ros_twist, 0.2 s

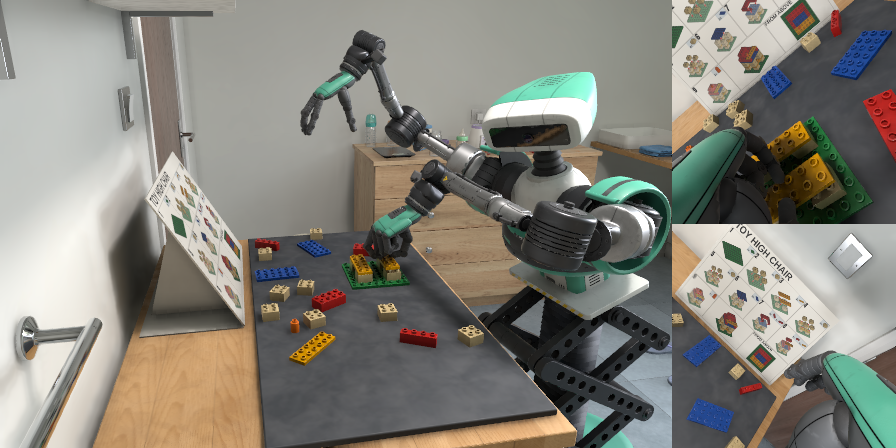R 540 -278 314, 0 -1 -100, 100 0 0, 96, tips 15 -12 123, 21 106 124, 4 106 125, -13 107 122, -28 104 102. L 492 -46 47, 1 -2 -100, -98 19 -1, 8, tips 18 -31 106, 18 -62 108, 6 -45 63, -10 -43 56, -22 -42 51. Base. Camera 979 949 513, -33 -89 -32, -94 35 -1

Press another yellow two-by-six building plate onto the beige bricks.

right_twist: {linear: {x: 0.000, y: 0.000, z: 0.000}, angular: {x: 0.00, y: 0.00, z: 0.00}}
right_gripper: {position: 0.096}
right_thumb: {thumb_x: 0.000, thumb_y: 0.000, thumb_z: 0.000}
right_index: {index_x: 0.000, index_y: 0.000, index_z: 0.000}
right_middle: {middle_x: 0.000, middle_y: 0.000, middle_z: 0.000}
right_ring: {ring_x: 0.000, ring_y: 0.000, ring_z: 0.000}
right_little: {little_x: 0.000, little_y: 0.000, little_z: 0.000}
left_twist: {linear: {x: -0.003, y: 0.002, z: -0.005}, angular: {x: 0.00, y: 0.00, z: 0.00}}
left_gripper: {position: 0.000}
left_thumb: {thumb_x: 0.000, thumb_y: 0.000, thumb_z: 0.000}
left_index: {index_x: 0.000, index_y: 0.000, index_z: 0.000}
left_middle: {middle_x: 0.000, middle_y: 0.000, middle_z: 0.000}
left_ring: {ring_x: 0.000, ring_y: 0.000, ring_z: 0.000}
left_little: {little_x: 0.000, little_y: 0.000, little_z: 0.000}
cmd_vel: {linear: {x: 0.000, y: 0.000}, angular: {z: 0.00}}
